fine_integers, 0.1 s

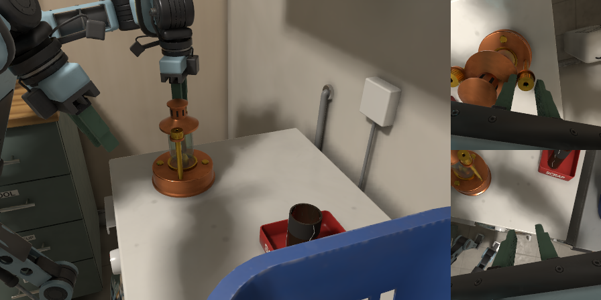R 397 -189 260, 41 7 -91, 63 -75 22, 31. L 493 120 172, 0 0 -100, 21 98 0, 31. Base. Camera 553 -681 537, 5 85 -52, 100 -6 -1
39678,-18909,25955,27930,10788,6406,3136,49307,12023,17242,3252,31215,-47,3078,0,0,0

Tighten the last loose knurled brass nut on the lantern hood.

39645,-18915,26001,27923,10787,6409,3136,49201,12046,17281,-4660,31041,-173,3078,-8,-5,1
